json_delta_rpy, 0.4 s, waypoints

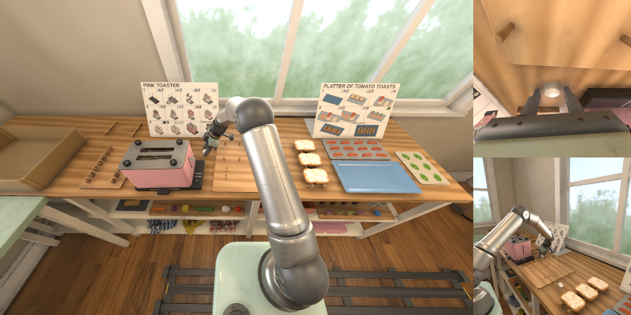R 593 319 838, -8 49 -87, -99 -17 0, 46. Base. Camera 9 150 1480, 64 0 -77, 0 -100 0

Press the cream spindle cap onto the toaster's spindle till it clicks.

{"arm": {"position": {"x": -0.2, "y": 0.2, "z": -1.1}, "rotation": {"roll": 0.5, "pitch": 0.0, "yaw": 0.0}, "grip": 0.08}, "base": {"forward": 0.0, "left": 0.2, "turn_left": 0.0}}
